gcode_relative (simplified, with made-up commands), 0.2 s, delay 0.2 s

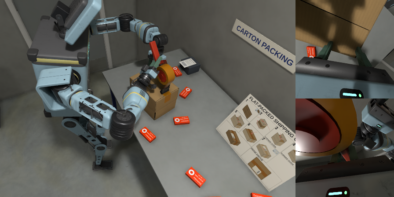R 487 -60 382, 63 67 38, -39 70 -59, 22. L 490 50 207, -15 -11 -98, -62 79 1, 69. Base. Camera 280 -916 1066, 12 64 -76, 99 -15 2

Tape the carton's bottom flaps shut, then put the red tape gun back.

T1 G91 G1 X-22.6 Y40.6 Z-15.6 A-5.9 B-3.4 C0.1 S0.0
T2 G91 G1 X0.0 Y0.0 Z0.0 A0.0 B0.0 C0.0 S69.8
